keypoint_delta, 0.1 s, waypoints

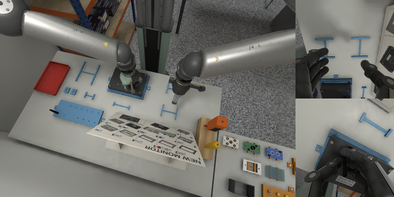R -94 706 335, 1 100 1, -96 1 -29, 8, tips 0 -13 144, 23 1 145, 0 12 147, -23 4 145. L 130 659 267, 1 100 1, -36 1 -93, 69, tips 0 44 145, 23 -43 147, 0 -43 147, -23 -43 147. Base. Camera 789, -2 94 35, 100 2 0

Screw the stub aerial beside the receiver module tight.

R499499500493501483509501513t500508497i500500500m500495498r500500500 L501500500497500496500501504t500500500 B500500500
